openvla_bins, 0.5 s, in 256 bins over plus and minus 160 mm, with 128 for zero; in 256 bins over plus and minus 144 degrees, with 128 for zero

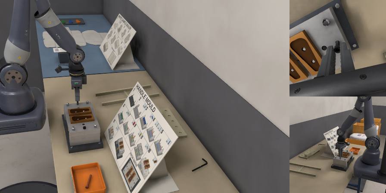R -321 4 1494, -7 87 49, -18 -50 85, 12. Base. Camera 899, 7 -87 -49

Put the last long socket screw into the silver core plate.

127 143 136 128 128 128 0 128 128 128
